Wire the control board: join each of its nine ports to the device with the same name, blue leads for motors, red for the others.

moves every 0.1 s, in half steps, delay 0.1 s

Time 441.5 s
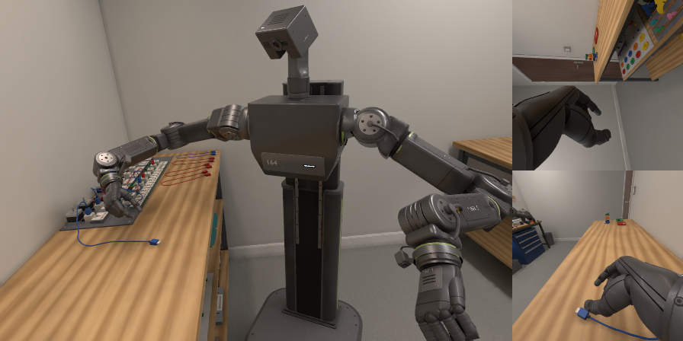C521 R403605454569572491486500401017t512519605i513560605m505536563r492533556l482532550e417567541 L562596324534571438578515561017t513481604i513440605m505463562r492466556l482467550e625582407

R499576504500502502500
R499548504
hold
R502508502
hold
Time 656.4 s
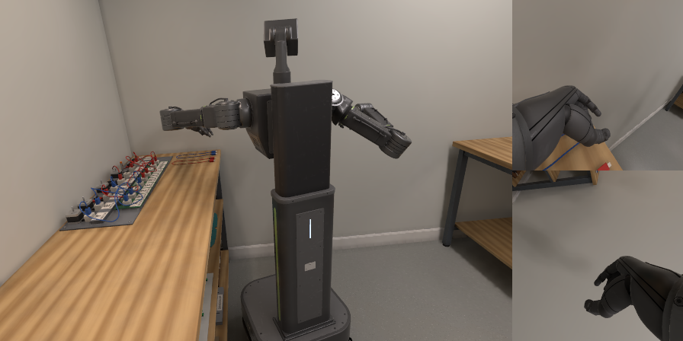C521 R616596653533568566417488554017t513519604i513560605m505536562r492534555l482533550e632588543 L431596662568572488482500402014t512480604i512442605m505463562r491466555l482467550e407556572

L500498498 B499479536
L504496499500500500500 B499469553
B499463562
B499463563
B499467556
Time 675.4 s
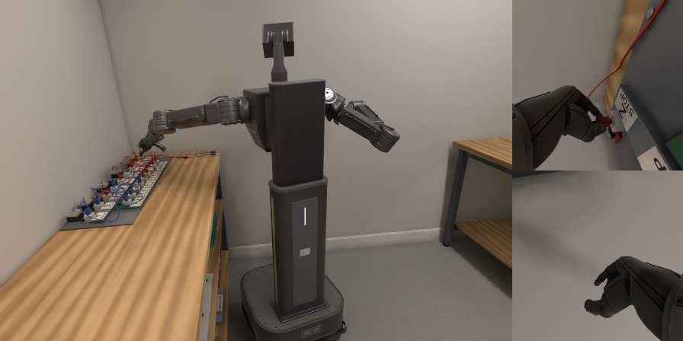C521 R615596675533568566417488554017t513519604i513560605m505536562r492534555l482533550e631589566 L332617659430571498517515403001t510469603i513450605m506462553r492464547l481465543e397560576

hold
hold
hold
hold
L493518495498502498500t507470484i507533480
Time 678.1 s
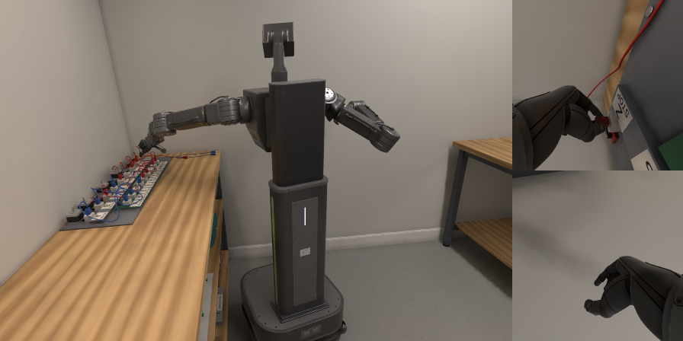C521 R615596675533568566417488554017t513519604i513560605m505536562r492534555l482533550e631589566 L332618659430571501519520404000t509468603i514449606m506462553r492464547l481465543e397563575

L495516495502498500500
hold
L495510495
L495506495
L495502495
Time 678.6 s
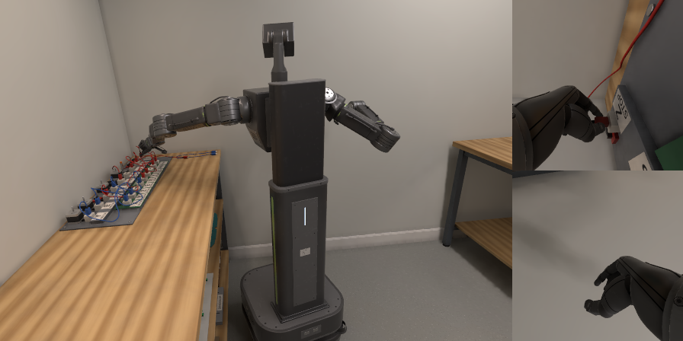C521 R614596675533568566417488554017t513519604i513560605m505536562r492534555l482533550e631589566 L332618659429570503519523405000t509468603i514449606m506462553r492464547l481465543e397564574

L497498495
L497496495
L497494495
L497494495
hold
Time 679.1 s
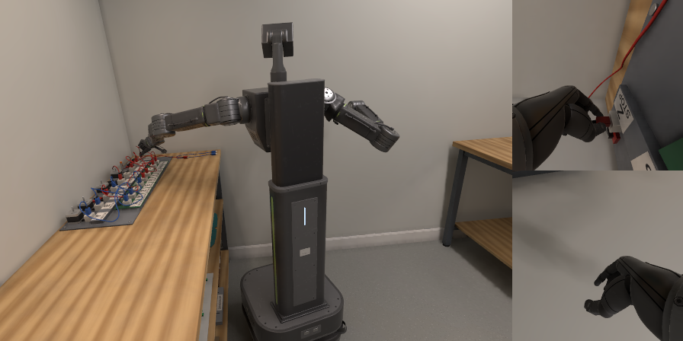C521 R614596675533568566417488554017t513519604i513560605m505536562r492534555l482533550e631589566 L332618659429570502519523405001t511469603i514450606m506462553r492464547l481465543e397563573

hold
hold
Lt505484494i502518492
Lt499500500i500501500
Lt500501500i500499500
L499496496t501501500i501499500
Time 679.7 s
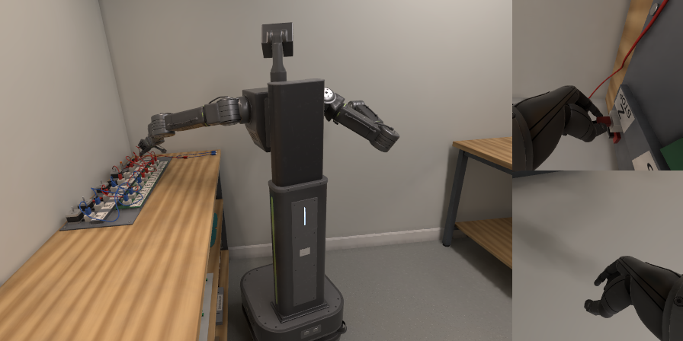C521 R614596675533568566417488554017t513519604i513560605m505536562r492534555l482533550e631589566 L332618659429570502519523404003t511471604i514448606m506462553r492464547l481465543e397563573

Lt501502500i500499500
Lt501503500i500498500
Lt500507500i499495499m500501504r500500502l500501503
Lt501506501i499494499m500502506r500501503
Li499497499m500501506r500502506l501501505
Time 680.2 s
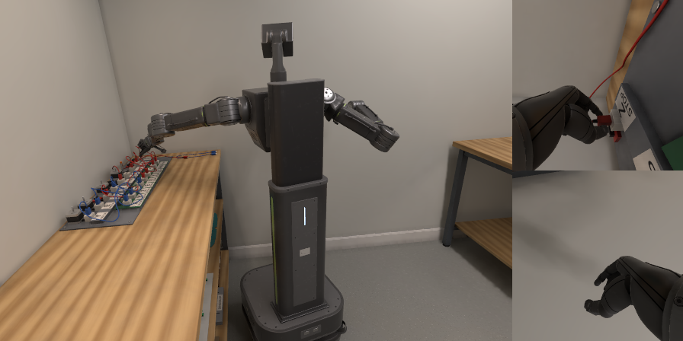C521 R614596675533568566417488554017t513519604i513560605m505536562r492534555l482533550e631589566 L331617658429570502520523405008t512475604i514445606m506462554r492464547l481465543e396563573

Li499500500m500500505r500500504
Lm500500504r500500502l500500502
Lm500500502r500500502l500500501
L512488498m500500501l500500501
L531468497e491476480
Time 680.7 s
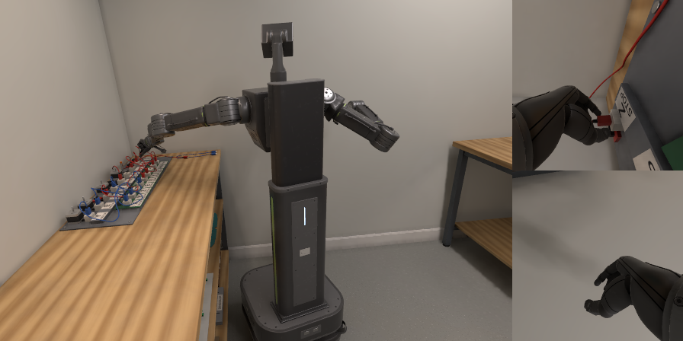C521 R614596675533568566417488554017t513519604i513560605m505536562r492534555l482533550e631589566 L331617658429570502520523405013t512479605i513442605m506464562r492465553l482466548e397563573

L549446496r500501502l501501502
L562428492
L571414486
L581400479
L592398471
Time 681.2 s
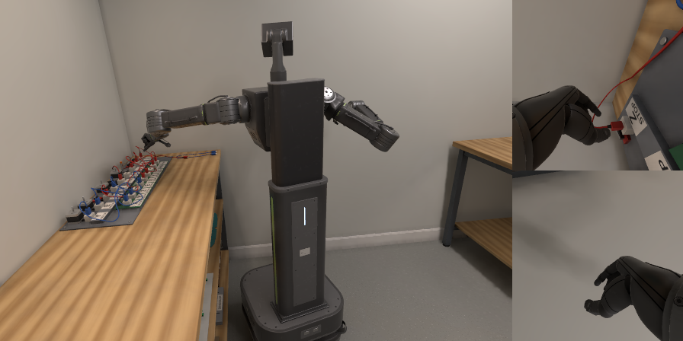C521 R614596675533568566417488554017t513519604i513560605m505536562r492534555l482533550e631588566 L342606657429570502520523405013t513479605i513442605m506464562r492467556l482467550e394555563

L608406463
L620426459498500498500
L631448459497504493500
L619472469494508485500
L589494487492516474500
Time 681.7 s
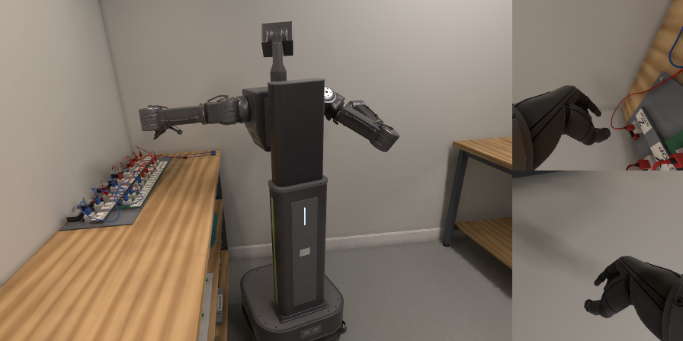C521 R614596675533568566417488554017t513519604i513560605m505536562r492534555l482533550e631588566 L364590651430571503519522404013t513479605i513442605m506464562r492467556l482467550e393551552

L556508503489520468500
L534518516488524462500
L523520522488524462500
L518520523490526460500
L518520523490526460500
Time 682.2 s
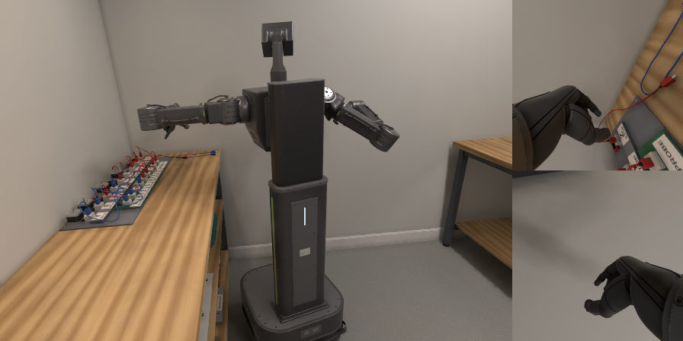C521 R614596675533568566417488554017t513519604i513560605m505536562r492534555l482533550e631588566 L375593652448585505509512401013t513479605i513442605m506464562r492467556l482467550e393550553

Re500502500 L516520523490526460500e500492524
L516522523490526462500
L516520525490524462500
L518522525490524462500
L518522525489524460500
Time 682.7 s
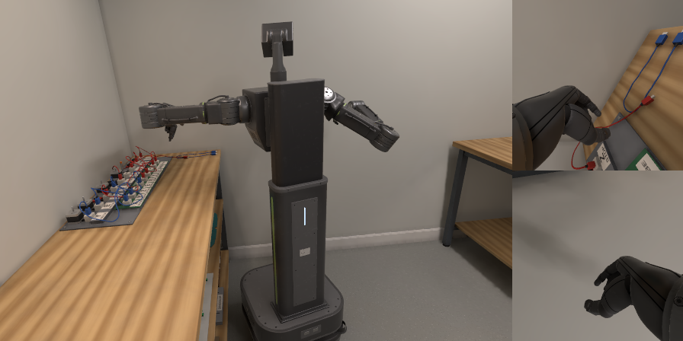C521 R614596675533568566417488554017t513519604i513560605m505536562r492534555l482533550e631589566 L379598657474596505494504400013t513479605i513442605m506464562r492467556l482467550e393549559

L518522525490526460500
L518522525490526460500
L518522525490526462500
L518524525490526462500
L518530523490524464500
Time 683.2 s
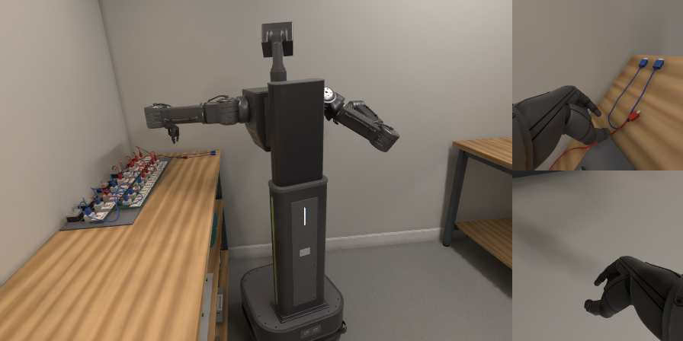C521 R614596675533568566417488554017t513519604i513560605m505536562r492534555l482533550e631589566 L382603662498600500479500402013t513479605i513442605m506464562r492467556l482467550e394552568

L516538523491522466500
L513550516494516475500
L509560510
L506554503499504494500
L502534498
